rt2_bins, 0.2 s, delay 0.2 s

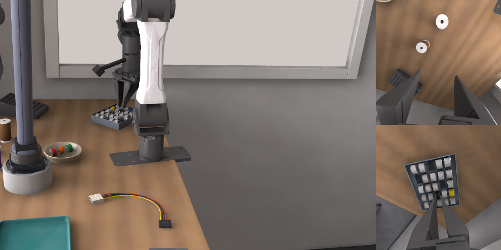R 318 -293 846, 1 0 -100, 78 62 1, 14. L 258 88 921, 2 -1 -100, -3 100 -1, 75. Camera -983 59 1367, 84 -37 -40, -37 -93 7

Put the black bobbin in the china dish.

0 128 128 125 128 128 128 208 128 128 128 128 128 128 0
